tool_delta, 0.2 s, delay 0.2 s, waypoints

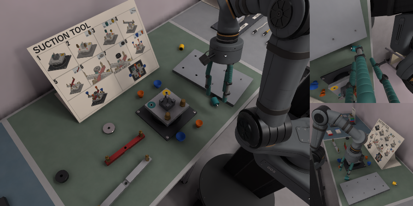R 239 595 466, 7 95 -30, 96 -15 -24, 61. Camera 675, 0 82 58, 100 0 0

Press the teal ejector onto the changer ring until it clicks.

R506501517500501500500
